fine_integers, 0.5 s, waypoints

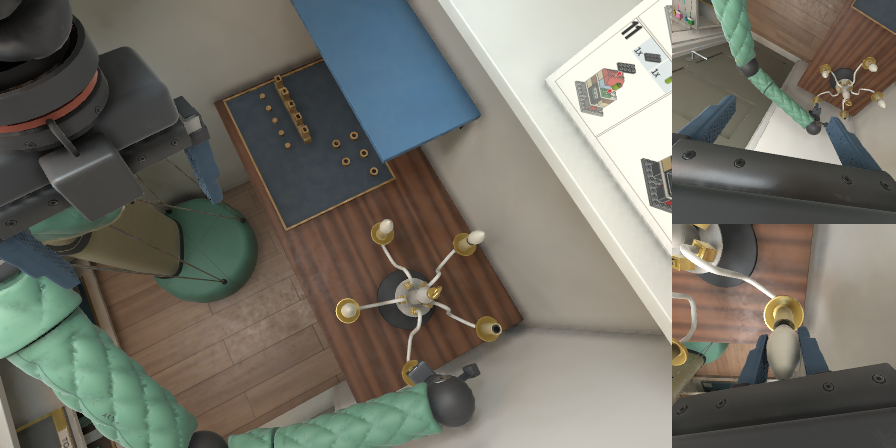R 811 -575 268, 0 2 -100, 58 -81 -1, 34. L 464 -316 932, -6 -28 -96, 83 51 -20, 110. Base. Camera 601 -400 1215, 5 24 -97, 99 -11 2
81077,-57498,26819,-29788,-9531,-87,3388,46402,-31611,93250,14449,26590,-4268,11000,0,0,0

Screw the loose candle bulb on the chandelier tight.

81102,-57346,26735,-30383,-7380,-50,4588,46388,-31624,93258,14449,26583,-4276,11000,-2,1,2
